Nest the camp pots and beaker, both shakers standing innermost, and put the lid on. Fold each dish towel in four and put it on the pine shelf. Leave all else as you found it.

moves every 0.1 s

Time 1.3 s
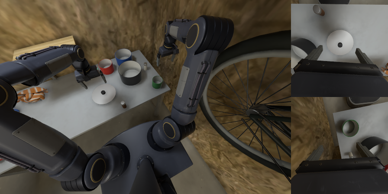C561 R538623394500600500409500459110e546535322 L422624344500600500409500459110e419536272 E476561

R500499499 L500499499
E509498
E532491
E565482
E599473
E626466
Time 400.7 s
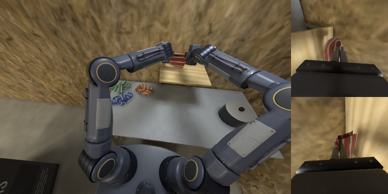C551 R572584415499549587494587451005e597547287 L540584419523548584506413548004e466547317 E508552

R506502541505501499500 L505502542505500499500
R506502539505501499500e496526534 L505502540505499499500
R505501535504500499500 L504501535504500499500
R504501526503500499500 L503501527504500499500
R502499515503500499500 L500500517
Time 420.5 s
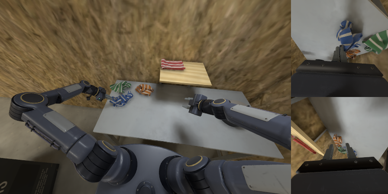C551 R565626342470572563465553423039e588531246 L431661376559580514474503597002e389576301 E508552

R487513492498500513500e526511507 L518464495501506508500
R488513492499501513500e528514506 L518464495501506507500
R487513492499501512500e529517506 L518464495500506507500
R488513491498501511500e533520505 L518464495500506508500
R488513492498500512500e537525504 L517464495500506508500
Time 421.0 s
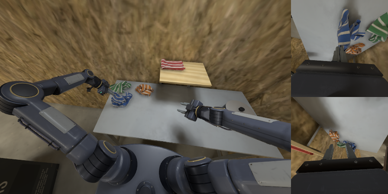C551 R558633338456566561454542422039e603539249 L439643374548587509484499599002e399560299 E508552

R487513492498501512500 L517463495500506507500
R487513492499501512500 L517464495500506507500
R487512492499501512500 L517465495500506508500
R487513492498501512500 L518465494500505508500
R487513492498501512500 L519466494500504507500
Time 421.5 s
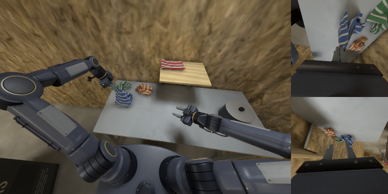C551 R551640334444557560444528422039e623558250 L448625372536593504494498600002e408549297 E508552

R487512492498501512500 L519470492500503506500
R487512492499500512500 L520473491499502506500
R487513491498500512500 L520473490499501507500
R487513492498501512500 L520474490499500507500
R487512492498501512500 L520474490500500506500
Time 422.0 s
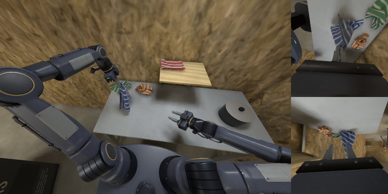C551 R545647331434545560439513422039e636584249 L458611368525597502496498600002e415542294 E508552

R487512492499501511500 L521475490500500506500
R488512493499501511500 L521475490499500506500
R489511493498501510500 L521475490499500506500
R493508495498500507500 L520474490499500506500
R495504496499500504500 L519474490499500506500
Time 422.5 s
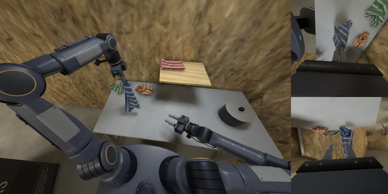C551 R540652328428535559437501422039e640606246 L469598363514599501496499600002e422539294 E508552

R497502498500500502500 L520474490499500507500
L520475490500500507500
L521475490500500506500
L520475490499500506500
L519477491499500505500
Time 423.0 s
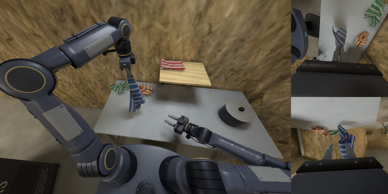C551 R539653328427534560437500423039e640608246 L480586359503600500496500600002e429538298 E508552

L518480491499500504500
L516482492
L515485493
R499499499 L515485494
L515486494
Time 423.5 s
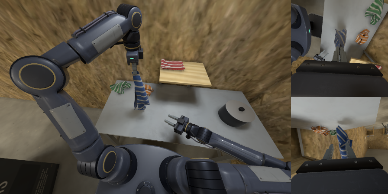C551 R539653328427534559437500423039e640608246 L489577356500600500495500600002e435538301 E508552

L515486495
L515487494
L514487494e510502508
L512488495
L508491496
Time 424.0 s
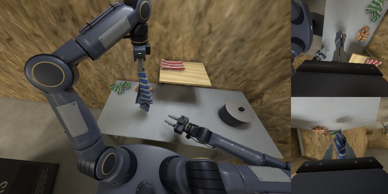C551 R539653328427534559437500423039e640608246 L496571354500600500495500600002e440538305 E508552

L505494497
L502497498
hold
hold
hold
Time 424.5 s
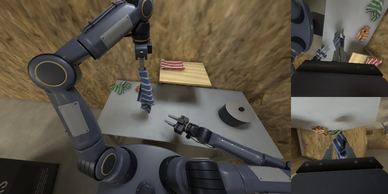C551 R539653328427534559437500423039e640608246 L497570353500600499495501600002e442538305 E508552

hold
hold
L497500498
hold
hold
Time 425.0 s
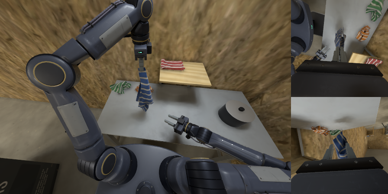C551 R539653328427534559437500423039e640608246 L497570353500600500496500600002e441538305 E508552

hold
hold
hold
hold
hold
